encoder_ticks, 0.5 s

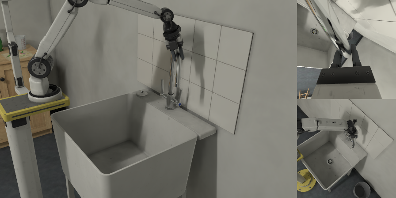R joints 29 27 79 0 53 -70, 613 -275 633, 31 -17 -94, 62 -71 33, 23. Camera -212 -1143 1004, 55 71 -43, 80 -60 3
2373,2355,2952,2044,2650,1248,23

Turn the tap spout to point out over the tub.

2345,2224,3138,2048,2590,1513,18
